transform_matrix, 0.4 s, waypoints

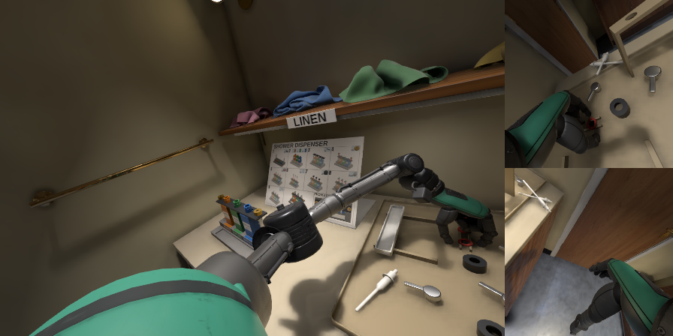R 448 -217 93, 0 0 -100, 100 1 0, 96, tips 15 -12 123, 21 106 124, 4 106 125, -13 107 122, -28 104 102. L 704 276 20, 0 -1 -100, -59 81 -1, 23, tips 15 -20 125, 15 -73 126, 6 -43 74, -10 -40 66, -21 -39 60. Base. Head 67 9. Camera 176 85 439, 32 91 -27, 88 -39 -27
right matrix: -0.009 1.000 -0.001 0.448 1.000 0.009 0.001 -0.217 0.001 -0.001 -1.000 0.093; gripper: 0.096; thumb: 0.015 -0.012 0.123; index: 0.021 0.106 0.124; middle: 0.004 0.106 0.125; ring: -0.013 0.107 0.122; little: -0.028 0.104 0.102
left matrix: -0.810 -0.586 0.003 0.704 -0.586 0.810 -0.010 0.276 0.003 -0.010 -1.000 0.020; gripper: 0.023; thumb: 0.015 -0.020 0.125; index: 0.015 -0.073 0.126; middle: 0.006 -0.043 0.074; ring: -0.010 -0.040 0.066; little: -0.021 -0.039 0.060
base: 0.000 0.000 0.000
head: 1.169 0.166

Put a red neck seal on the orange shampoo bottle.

right matrix: -0.009 1.000 0.000 0.448 1.000 0.009 0.001 -0.217 0.001 0.000 -1.000 0.094
left matrix: -0.810 -0.586 0.008 0.703 -0.586 0.810 -0.022 0.275 0.006 -0.022 -1.000 0.021; gripper: 0.015; thumb: 0.015 -0.024 0.125; index: 0.015 -0.068 0.126; middle: 0.006 -0.043 0.075
head: 1.168 0.166
